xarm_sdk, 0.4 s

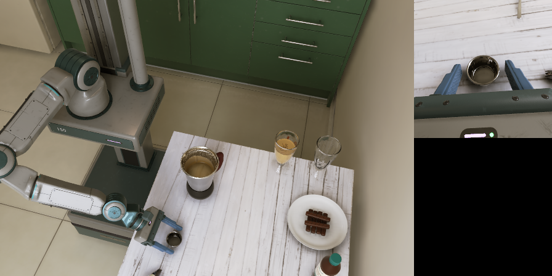R 417 421 21, 3 82 -57, 100 -4 -1, 72. Camera 862 646 1259, -57 -15 -81, -26 97 0
arm.set_servo_cartesian([416.9, 421.3, 21.1, -179.5, -55.0, 87.3])
arm.set_gripper_position(557)

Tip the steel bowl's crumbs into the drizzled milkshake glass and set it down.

arm.set_servo_cartesian([416.2, 402.1, 42.8, -179.5, -55.0, 87.3])
